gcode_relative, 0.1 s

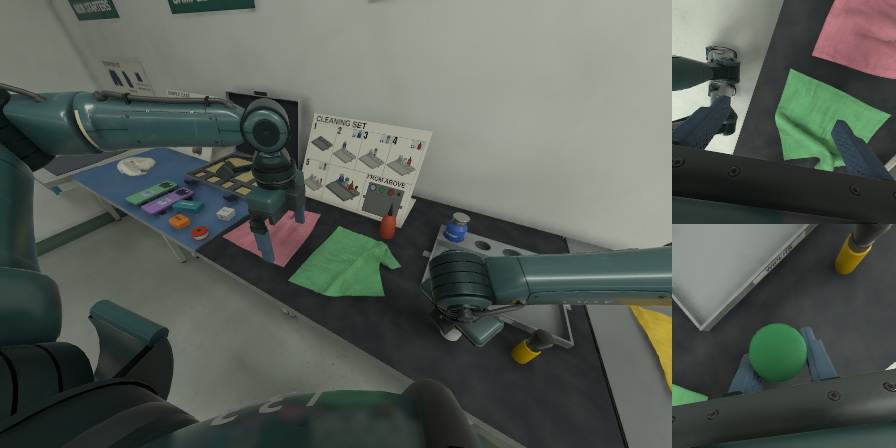R 389 -113 65, 35 -29 -89, -64 -77 0, 37. L 385 241 174, -1 1 -100, 100 -1 -1, 110. Base. Camera 109 30 478, 72 27 -64, 35 -94 0

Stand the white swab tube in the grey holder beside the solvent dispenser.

T1 G91 G1 X14.1 Y-4.6 Z8.4 A0.1 B0.0 C2.1 S29.1
